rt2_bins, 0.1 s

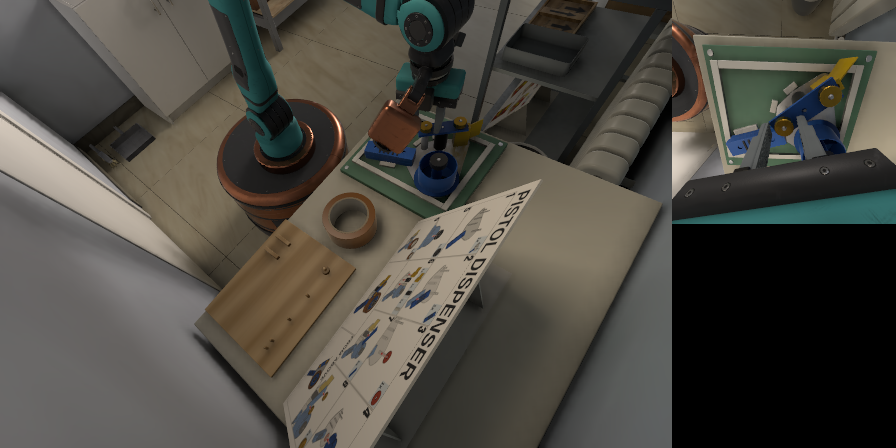R 723 -7 89, -1 0 -100, 96 27 0, 36. Camera 972 -441 605, -43 25 -87, 75 63 -19

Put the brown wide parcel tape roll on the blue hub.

0 127 124 135 125 127 131 171
